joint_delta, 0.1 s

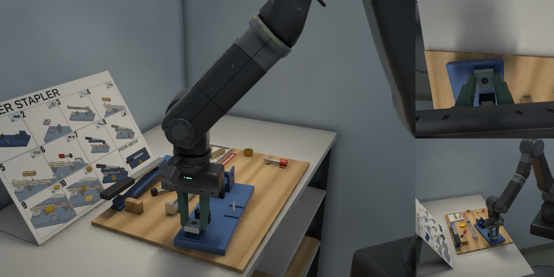R joints -64 41 96 0 43 -80, 322 381 904, 0 0 -100, 60 80 0, 29. Torso joints 489. Base. Camera -324 558 1349, 88 -28 -38, -31 -95 -1

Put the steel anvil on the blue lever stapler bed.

R500502500500498500490 B500500500
